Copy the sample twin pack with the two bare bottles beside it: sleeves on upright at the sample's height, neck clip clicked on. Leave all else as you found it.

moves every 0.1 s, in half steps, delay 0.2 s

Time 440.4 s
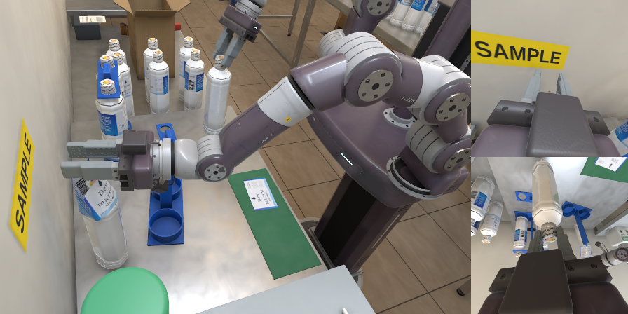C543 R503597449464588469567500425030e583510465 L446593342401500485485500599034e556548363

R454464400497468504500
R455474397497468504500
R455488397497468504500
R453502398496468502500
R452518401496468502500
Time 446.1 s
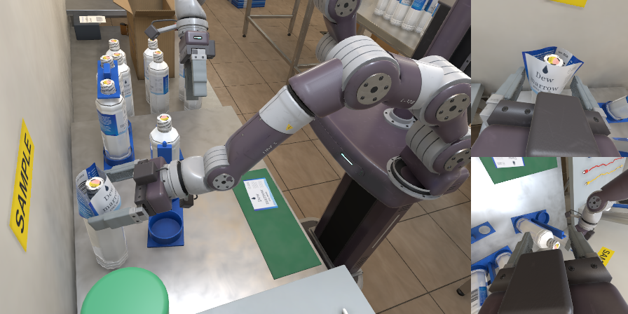C543 R494599407519574435507433426079e543522456 L451619343407534486485500599094e554551363

R540490518497552419500
R539488517496550418505
R535488517496546418500
R530486517496544418505
R528484517496542418500
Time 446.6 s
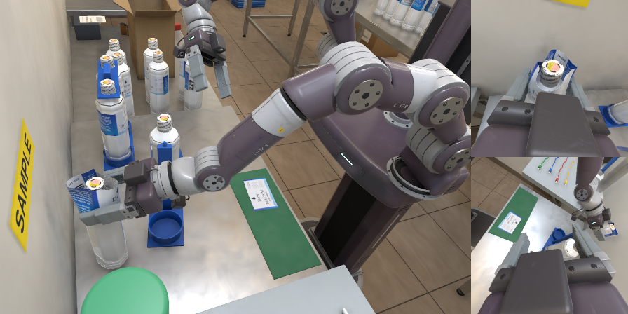C543 R503597411531555423436452440089e541523460 L449619343407534486485500599072e553552363

R525484515496538422500
R516488510498522450500
R506494504499506480500
L502498499
R502500499
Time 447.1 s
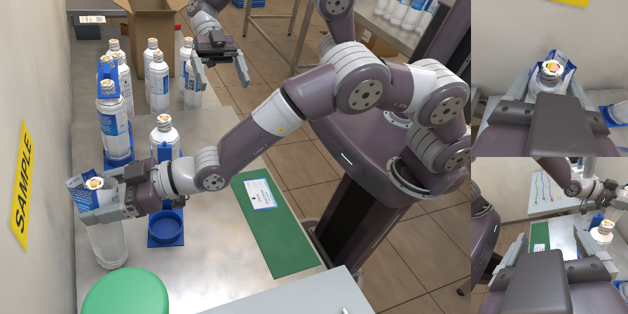C543 R508593414533534412406500465094e538525465 L449619343407534486485500599072e553552363

hold
hold
R504498500
L503496501
R504498500
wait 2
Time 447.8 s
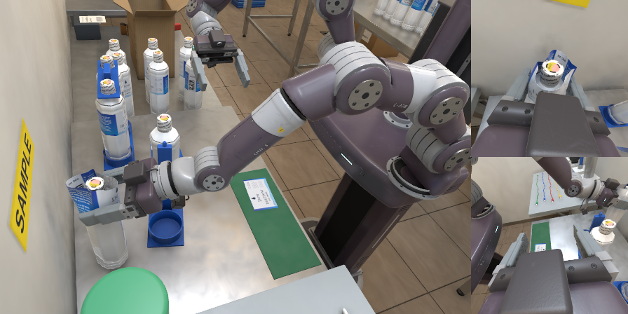C543 R508593414534534412407500464094e538525465 L449619343407534486485500599072e553552363

hold
L503502501
L503506501501500502496
L502508499
L502510499500500500500
L503516501
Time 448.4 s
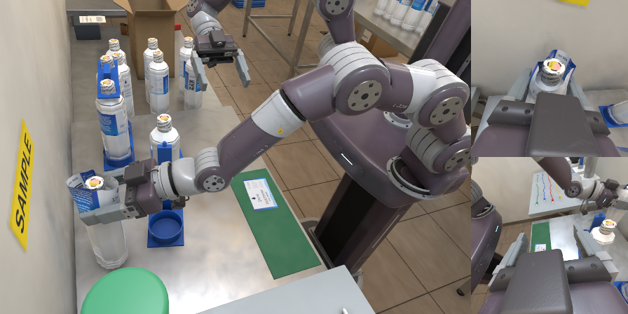C543 R508593414534534412407500464094e538525465 L449620343407534486485500599069e553553363

L503522501
L503526501
L503526501
L503528501
L503534501
